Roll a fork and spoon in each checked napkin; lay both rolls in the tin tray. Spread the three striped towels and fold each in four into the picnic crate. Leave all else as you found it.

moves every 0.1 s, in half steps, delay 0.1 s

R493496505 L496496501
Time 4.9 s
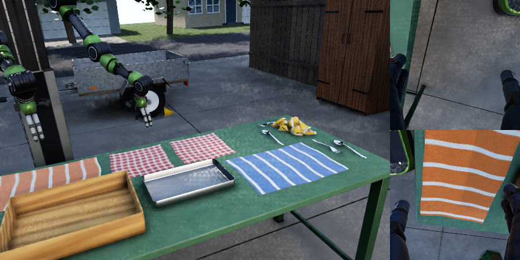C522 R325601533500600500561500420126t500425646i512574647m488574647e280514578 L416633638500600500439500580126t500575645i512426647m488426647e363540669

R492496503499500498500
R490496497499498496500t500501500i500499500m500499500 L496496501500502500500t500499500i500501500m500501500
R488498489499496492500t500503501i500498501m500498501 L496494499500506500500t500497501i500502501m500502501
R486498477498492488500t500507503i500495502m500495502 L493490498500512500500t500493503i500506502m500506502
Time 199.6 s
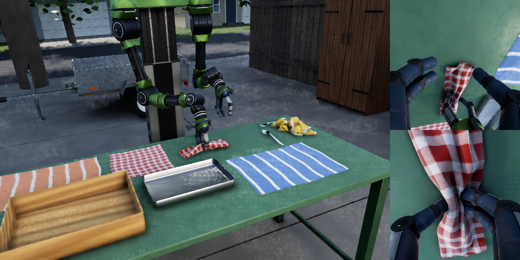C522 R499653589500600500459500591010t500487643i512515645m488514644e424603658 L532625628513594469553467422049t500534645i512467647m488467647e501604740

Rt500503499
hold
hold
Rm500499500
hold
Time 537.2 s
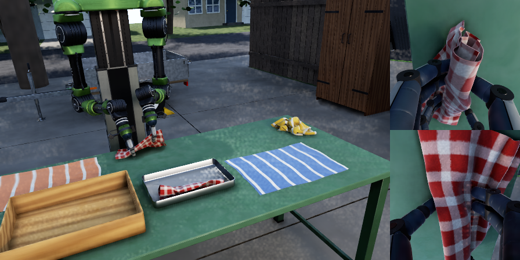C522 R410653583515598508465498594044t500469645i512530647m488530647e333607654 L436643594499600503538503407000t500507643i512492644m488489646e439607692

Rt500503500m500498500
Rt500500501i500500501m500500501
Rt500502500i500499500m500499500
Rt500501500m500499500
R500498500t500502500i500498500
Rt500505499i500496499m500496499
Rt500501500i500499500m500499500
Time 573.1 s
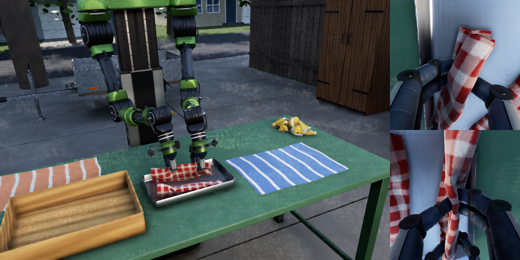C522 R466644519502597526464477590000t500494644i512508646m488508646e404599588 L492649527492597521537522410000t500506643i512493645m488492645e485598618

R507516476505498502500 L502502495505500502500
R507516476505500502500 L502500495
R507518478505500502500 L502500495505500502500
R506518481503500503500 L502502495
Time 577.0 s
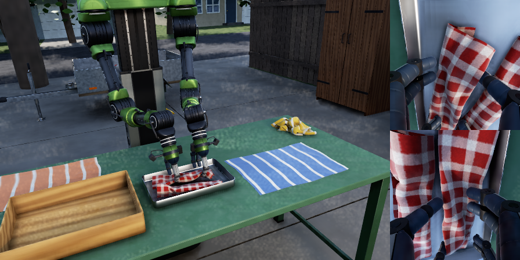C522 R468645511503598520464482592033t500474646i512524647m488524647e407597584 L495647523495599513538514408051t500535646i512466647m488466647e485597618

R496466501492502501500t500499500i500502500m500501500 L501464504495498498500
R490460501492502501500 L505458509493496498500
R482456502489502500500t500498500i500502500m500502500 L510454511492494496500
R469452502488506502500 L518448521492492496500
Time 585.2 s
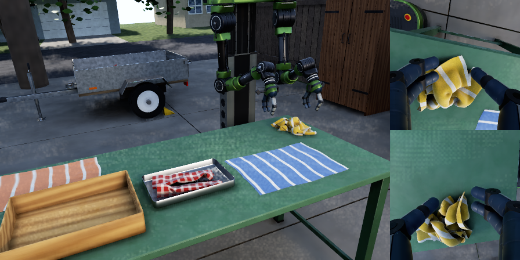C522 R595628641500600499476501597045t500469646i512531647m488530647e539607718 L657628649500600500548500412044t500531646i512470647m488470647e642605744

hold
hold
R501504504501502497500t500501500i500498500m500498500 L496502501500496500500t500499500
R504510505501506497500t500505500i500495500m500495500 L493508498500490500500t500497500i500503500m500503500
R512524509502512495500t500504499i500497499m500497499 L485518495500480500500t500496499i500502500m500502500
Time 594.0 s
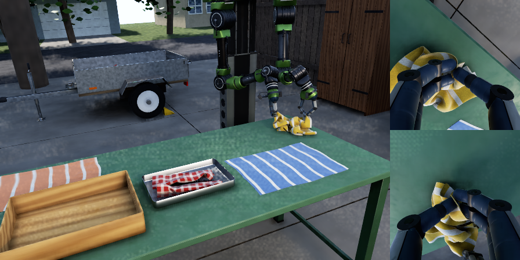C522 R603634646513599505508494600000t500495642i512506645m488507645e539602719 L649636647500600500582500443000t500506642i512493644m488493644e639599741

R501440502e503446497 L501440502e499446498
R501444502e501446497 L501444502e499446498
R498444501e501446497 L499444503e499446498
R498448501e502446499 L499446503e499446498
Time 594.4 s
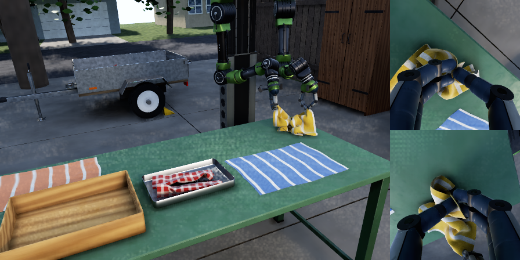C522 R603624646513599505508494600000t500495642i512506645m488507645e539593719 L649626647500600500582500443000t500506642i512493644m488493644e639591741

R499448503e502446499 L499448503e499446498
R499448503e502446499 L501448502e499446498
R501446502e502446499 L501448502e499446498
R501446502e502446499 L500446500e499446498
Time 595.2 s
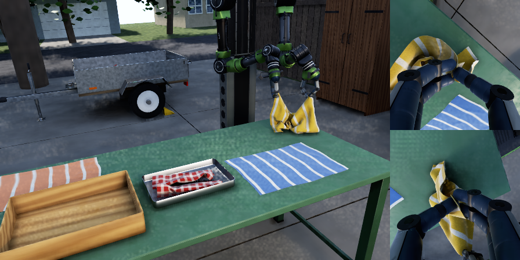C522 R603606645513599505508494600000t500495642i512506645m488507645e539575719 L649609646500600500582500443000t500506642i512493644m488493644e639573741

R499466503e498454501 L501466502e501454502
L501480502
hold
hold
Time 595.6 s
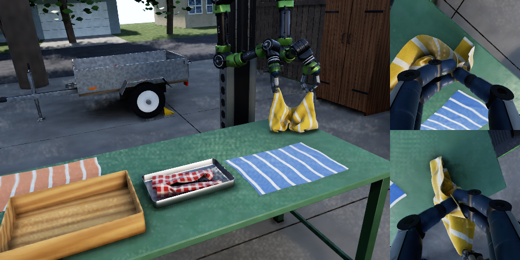C522 R603600646513599505508494600000t500495642i512506645m488507645e539567719 L649602646500600500582500443000t500506642i512493644m488493644e639565741

L499498503
hold
hold
hold
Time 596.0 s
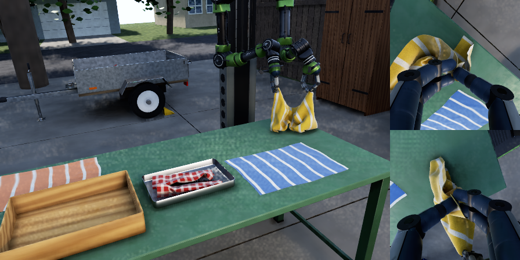C522 R603600646513599505508494600000t500495642i512506645m488507645e538567719 L649602647500600500582500443000t500506642i512493644m488493644e639565741

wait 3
R492490496497500499500 L501490504497498499500
R481480490494500500500 L505480507495498498500
R467466480489500500500 L508466510490496495500
R457458473485498499500 L511454513485494495500
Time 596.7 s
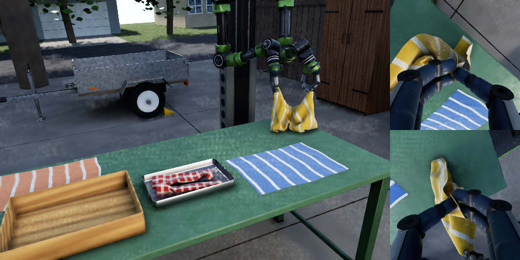C522 R602599645513599504507495600000t500495642i512506645m488507645e538567719 L650601647500600499583499444000t500506642i512493644m488493644e639565742

R450450467481498500500 L512448515485492495500
R449448465479496501500 L512446517483492493500
R449446465479498501500 L510444516483494493500
R451448464479498501500 L510444518483494493500
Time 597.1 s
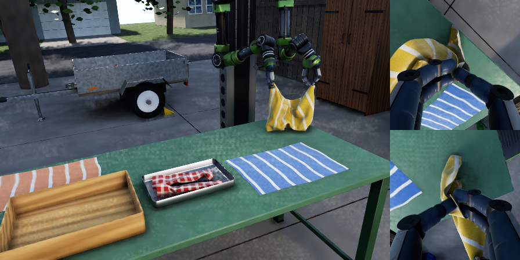C522 R595592639513599495506504600000t500495642i512506645m488507645e536567722 L652593648504600491584492447000t500506642i512493644m488493644e639566745

R451446464478498499500 L509444518483494493500
R451446464478496499500 L509442518483494493500
R451446462478496499500 L507442519483494493500
R453446462479498501500 L507442519481494494500
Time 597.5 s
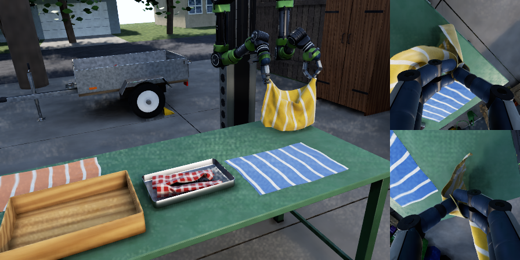C522 R587583633514598483505516599000t500495642i512506645m488507645e535567724 L653584651508598481586484451000t500506642i512493645m488493644e640566749

R453446463479498501500 L505442520481496494500
R456446465478498499500 L505444521481496494500
R462452469480498498500 L505450520483496495500
R471462476483500500500 L503460516488496496500
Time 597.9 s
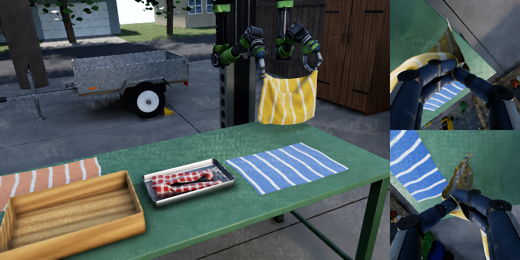C522 R579574626514595472503527596000t500495642i512506645m488507645e535567725 L654575653512595471586476456000t500506642i512493645m488493644e640567753

R482476485 L501474510492498496500
hold
hold
hold
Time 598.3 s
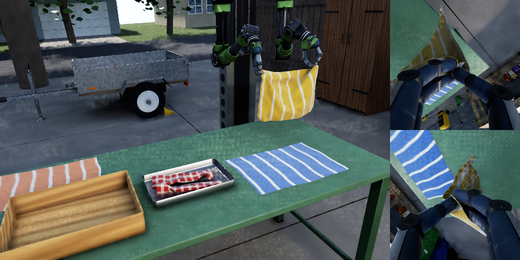C522 R575570622514593466503534594000t500495642i512506645m488507645e535567725 L655570655514593466586471459000t500506642i512493645m488493644e640567755

hold
hold
hold
hold
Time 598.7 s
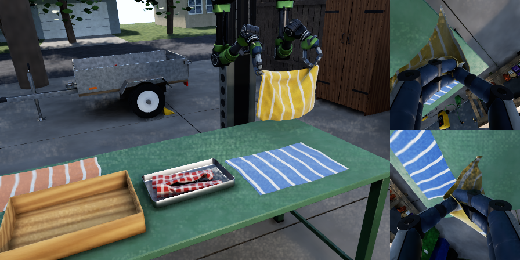C522 R575570622514593466503534594000t500495642i512506645m488507645e535567725 L655570655514593465586471459000t500506642i512493645m488493644e640567755

R499498504
hold
hold
hold
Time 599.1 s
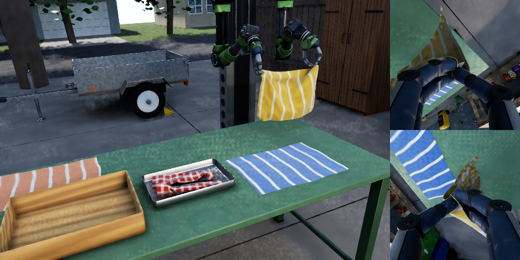C522 R575569622514593466503534594000t500495642i512506645m488507645e535567725 L655570655514593466586471459000t500506642i512493645m488493644e640567755

hold
hold
hold
hold
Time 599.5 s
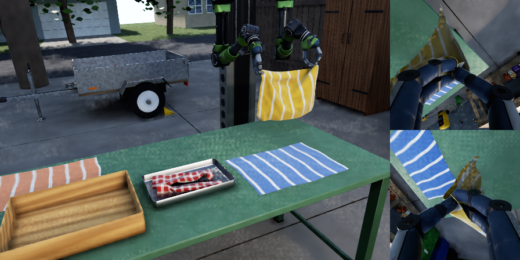C522 R575569623514593466503534594000t500495642i512506645m488507645e535567726 L655570655514593466586471459000t500506642i512493645m488493644e640567755

hold
hold
hold
hold
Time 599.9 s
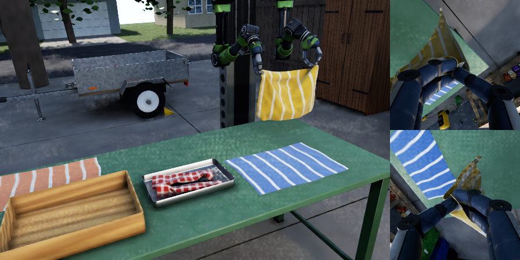C522 R575569623514593466503534594000t500495642i512506645m488507645e535567726 L655570655514593466586471459000t500506642i512493645m488493644e640567755

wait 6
B500497500
B498489500
B496477500
B494465501
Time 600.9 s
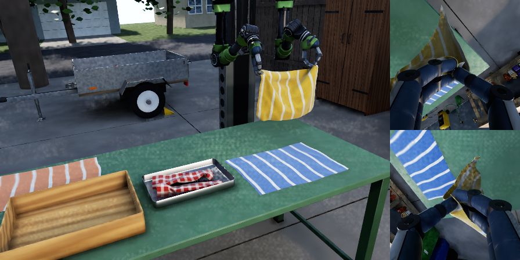C522 R574569622514593465503534594000t500495642i512506645m488507645e534567725 L654570655514593465586472459000t500506642i512493645m488493644e638567755

B493454501
B491446501
B490441500
B489438501
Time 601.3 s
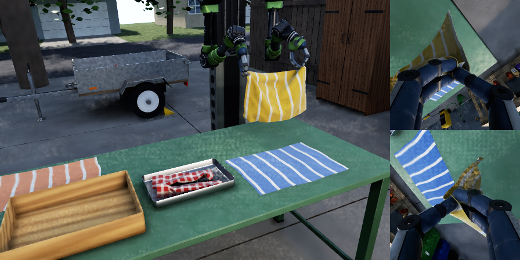C522 R553569617514593466503534594000t500495642i512506645m488507645e516567721 L633569650514593465586471459000t500506642i512493645m488493644e621567751

B490438501
B490441501
B491446500
B492453501
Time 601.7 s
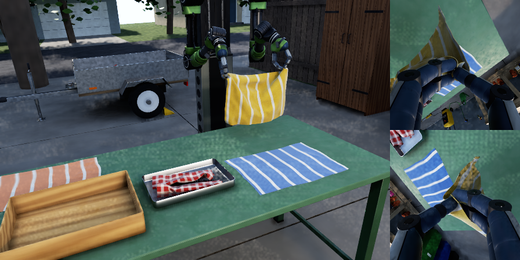C522 R528570612514593466503534594000t500495642i512506645m488507645e491567715 L608569644515593466586471459000t500506642i512493645m488493644e596567745

B494462501
Lm500506498 B496474500
B498486500
hold
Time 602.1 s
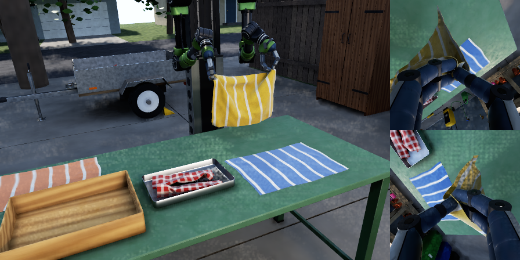C522 R514570608515593466503534594000t500495642i512506645m488507645e475567711 L593569641515593466586471459000t500506642i512493645m488493644e580567742

hold
L504500505
hold
hold
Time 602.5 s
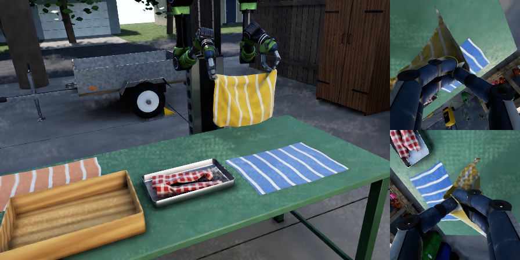C522 R516569609514593466502534594000t500495642i512506645m488507645e474567711 L595570642514593466587471459000t500506642i512493645m488493645e579567742

hold
hold
hold
hold
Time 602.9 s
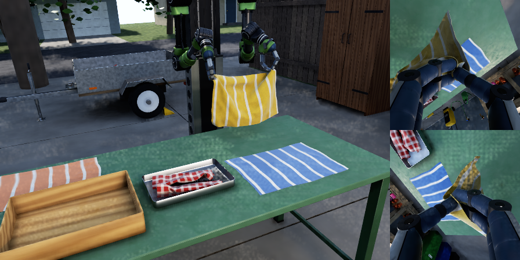C522 R514570608514593466503534594000t500495642i512506645m488507645e474567711 L594570641515593466587471459000t500506642i512493645m488493645e578567742

hold
hold
hold
hold
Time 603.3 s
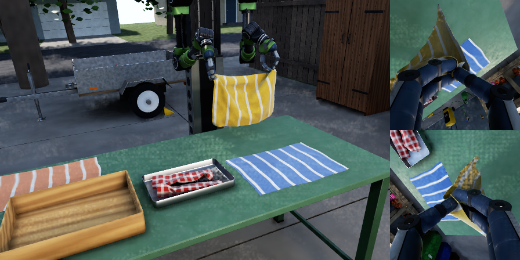C522 R515569608514593466502534594000t500495642i512506645m488507645e474567711 L595570641515593466587471459000t500506642i512493645m488493645e579567742

hold
hold
hold
R506500487 L509500488
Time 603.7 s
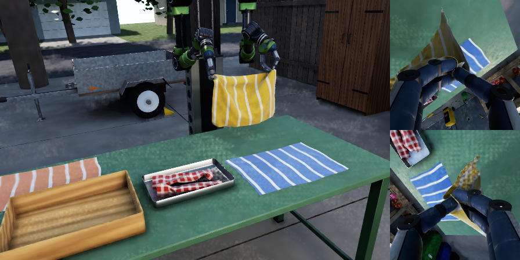C522 R515569608514593466503534594000t500495642i512506645m488507645e474567711 L594570641515593466587471459000t500506642i512493645m488493645e579567742

R510500469497500499500 L517500471497500499500
R519500447496498499500 L529500450496500499500
R524502430495498498500 L539502435495498498500
R529502420493498498500 L544502427493498498500
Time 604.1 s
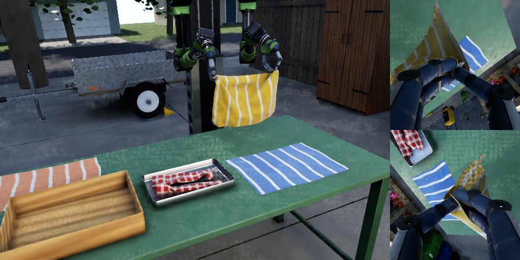C522 R517570603515592465502536593000t500495642i512506645m488507645e476567708 L597570636515592464587470460000t500506642i512493645m488493645e578567739

R528502418493498498500 L546502425493498498500
R529500420493498498500 L546500425493498498500
R529500420493498498500 L546498425493498498500
R529500420493498498500 L546498425493498498500
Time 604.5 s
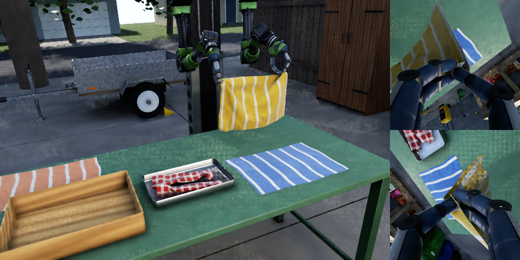C522 R522570589516591462501538592000t500495642i512506645m488507645e481567697 L605570623516591462587469462000t500506642i512493645m488493645e579565729

R528502418493498498500 L545500423493500498500
R528500418493498498500 L545502423493500498500
R529500420493498498500 L544502425493500498500
R524500430493498498500 L539500435493498498500
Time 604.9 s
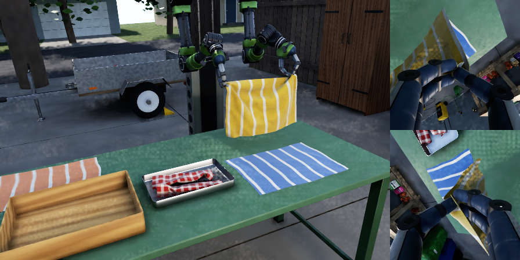C522 R527571574517590459501541591000t500495642i512506645m488507645e485565687 L612571610517590459587467463000t500506642i512493645m488493645e581563719

R521500444 L533498448
R511500466496500499500 L521498469
L511498488497500499500
hold
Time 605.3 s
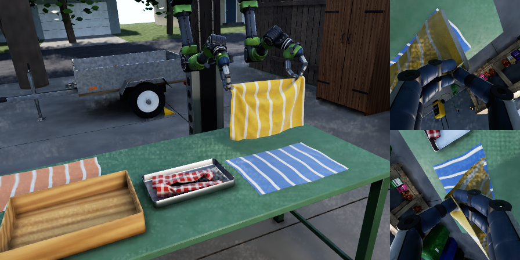C522 R530571565518589457500544590000t500495642i512506644m488507645e488563679 L617571601518589457587466464000t500506642i512493645m488493645e583560711

R499496503
hold
hold
hold
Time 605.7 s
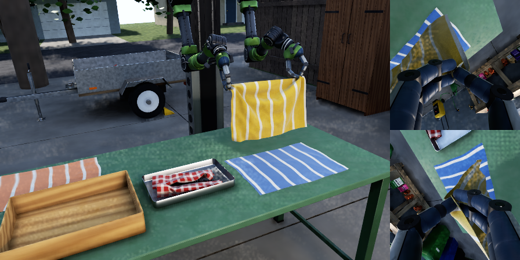C522 R530571565518588456500544590000t500495642i512506644m488507645e488563679 L617571601518588456587465464000t500506642i512493645m488493645e583560711

hold
hold
hold
hold
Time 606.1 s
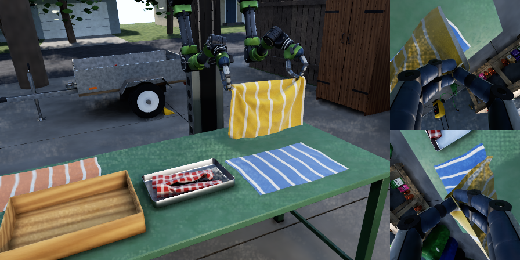C522 R530571565518588456500544590000t500495642i512506644m488507645e488563679 L618571601518588456587465464000t500506642i512493645m488493645e583560711

hold
hold
L501498502
hold
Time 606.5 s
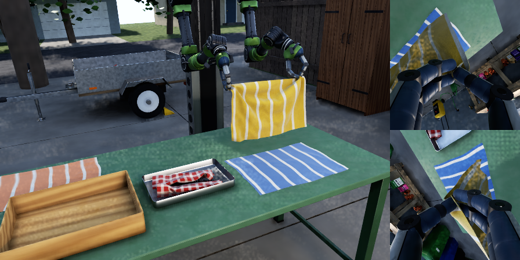C522 R530571565518588456500544590000t500495642i512506644m488507645e488563679 L618571601518588456587465464000t500506642i512493645m488493645e583560711

hold
hold
hold
hold
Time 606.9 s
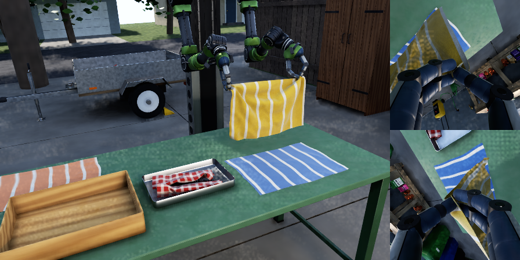C522 R530571565518588456500544590000t500495642i512506644m488507645e488563679 L618571601518588456587465464000t500506642i512493645m488493645e583560711

hold
hold
hold
hold
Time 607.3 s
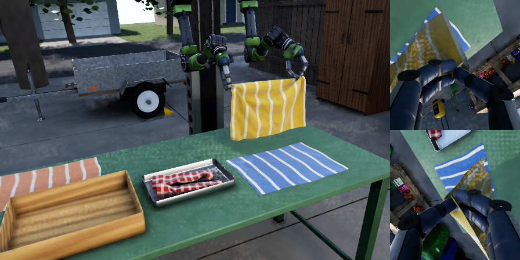C522 R530571565518588456500544590000t500495642i512506644m488507645e488563679 L618571601518588456587465464000t500506642i512493645m488493645e583560711

hold
hold
hold
hold
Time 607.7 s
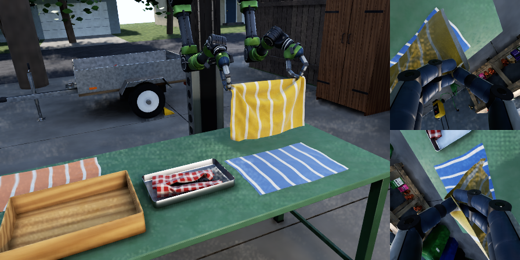C522 R530571565518588456500544590000t500495642i512506644m488507645e488563679 L618571601518588456587465464000t500506642i512493645m488493645e583560711

hold
hold
hold
hold
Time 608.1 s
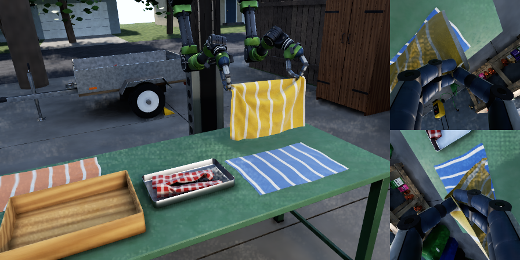C522 R530571565518588456500544590000t500495642i512506644m488507645e488563679 L618571601518588456587465464000t500506642i512493645m488493645e583560711

hold
hold
hold
hold
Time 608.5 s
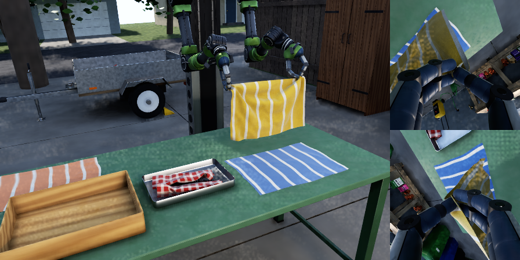C522 R530571565518588456500544590000t500495642i512506644m488507645e488563679 L618571601518588456587465464000t500506642i512493645m488493645e583560711

hold
hold
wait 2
R499502503 L499502504
R495510504498502501500 L500510506
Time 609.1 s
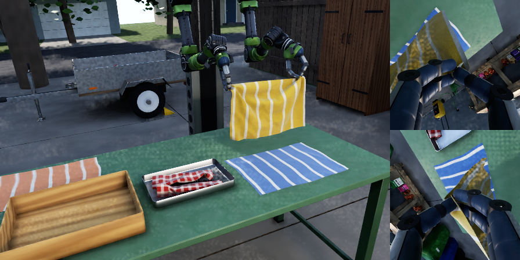C522 R530571565518588456500544590000t500495642i512506644m488507645e488563679 L618571601518588456587465464000t500506642i512493645m488493645e583560711

R493522509498504501500 L502522512497502499500
R490532514496506501500 L502532516497502497500
R488546521496506499500m500493497 L497546527497502497500
R487556530494506500500 L492554532497502497500
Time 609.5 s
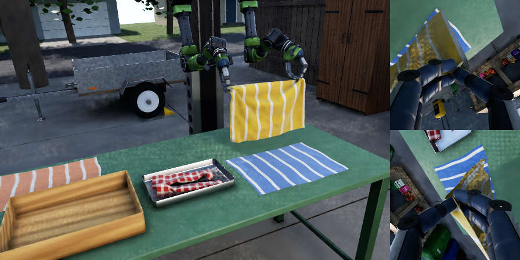C522 R529574566517588455502545589000t500495642i512506644m488508645e488563681 L618574602518588456586464464000t500506642i512493645m488493645e583561714

R484562538494506500500 L486562539497502497500
R482562545494506500500 L484562544
R479560550 L481560549495500498500
R478556552496504499500 L479558554
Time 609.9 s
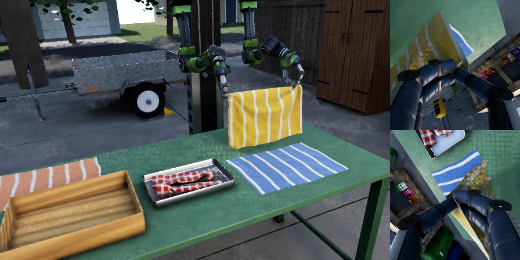C522 R527584571515586452505548588000t500495642i512506644m488508645e484566689 L616584607519587454585462464000t500506642i512493645m488493645e582564722

R478554557496504499500 L478554559495500498500
R476550559496502499500 L476552559495500498500
R475550562495502498500 L475550562
R473550562495502498500 L476550564496500499500
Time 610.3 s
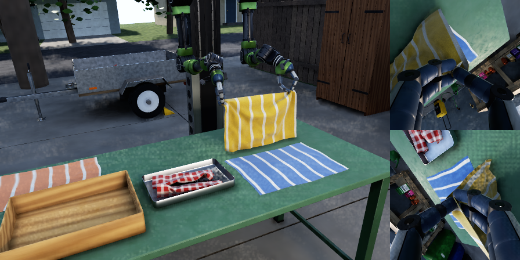C522 R523593579514585449507550586000t500495642i512506644m488508645e479567700 L612593616520585452585460465000t500506642i512493645m488493645e580566734

R474550564495502498500 L476550564495500498500
R475548562496502499500 L475550562493500498500
R475548562496502499500 L475548562493500498500
R475548562496502499500 L475548562495500498500
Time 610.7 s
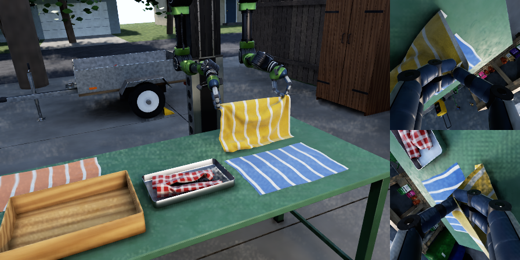C522 R519601589514584447508552585000t500495642i512506644m488508645e474567711 L608601626521584449585459466000t500506642i512493645m488493645e579567746

R473548562496502499500 L476548564495500498500
R475548562 L476548564495500498500
R475548562497502499500 L476550564493500498500
R475550562497502499500 L475550562
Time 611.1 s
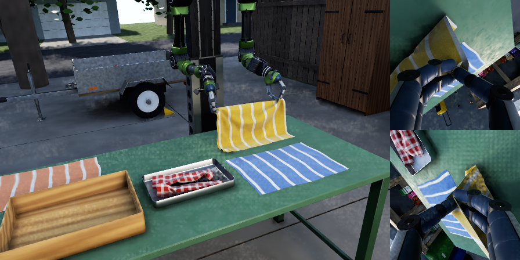C522 R515609599514582445510554583000t500495642i512506644m488508645e469565721 L604609636522582447584457468000t500506642i512493645m488493645e579567757

R474552560498502501500 L474552560495500498500
R476552557498502501500 L476552559
R477552555498502501500 L476554559497500499500
R477554555498504501500 L478556557497500499500
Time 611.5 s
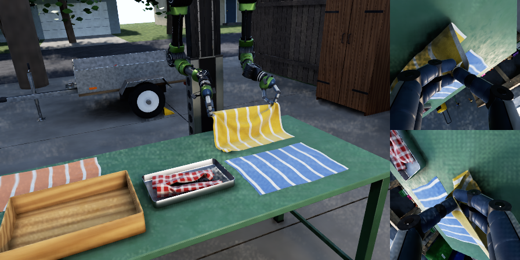C522 R511618609513581444510555583000t500495642i512506644m488508645e464563728 L600618645523580444584455469000t500506642i512493645m488493645e581565766

R477558555 L479558556
R479558554 L479560554
R478560552500502500500 L478560552
R477560550 L480562552498500501500
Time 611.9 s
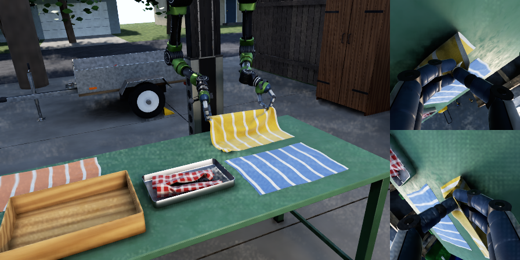C522 R508627618512581443512556582000t500495642i512506644m488508645e460561732 L597627654523579443583454470000t500506642i512493645m488493645e584564772

R479562550500502500500 L480562552
R478564552 L482564551500502500500
R478566552 L481564549
R478566552 L481566547501502497500
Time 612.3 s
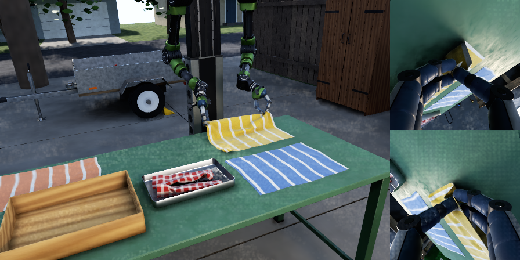C522 R504637626511581442513556582000t500495642i512506644m488508645e456560734 L593637663523579443583453470000t500506642i512493645m488493645e587563774

R482558545 L484558539
R487548534 L488548532
R489536523 L493536522
R493528515 L495526515
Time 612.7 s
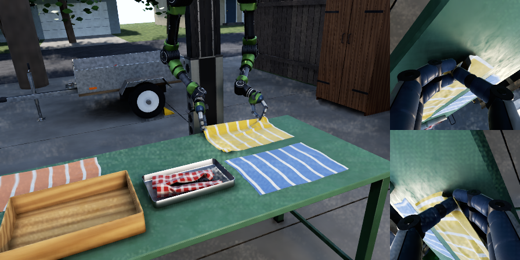C522 R501647634512581442513556582000t500495642i512506644m488508645e454560733 L591647669524578443582453469000t500506642i512493645m488493645e589563773

R495518510 L496518508
R498512505 L498510505
hold
L499502503
